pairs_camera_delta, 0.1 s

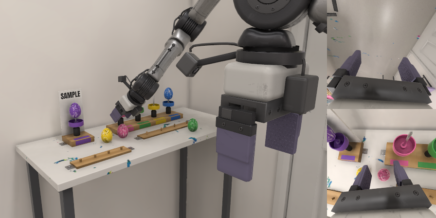R -164 22 1133, -59 58 56, 56 -21 80, 57. L 113 50 345, -1 97 25, 73 -16 66, 94. Base. Camera 396, 0 -97 -25

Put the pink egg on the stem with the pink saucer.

R: position x=+1 y=+13 z=+3 grip=+1 | L: position x=+0 y=+0 z=+0 | base forward=+0 left=+0 turn_left=+0.0
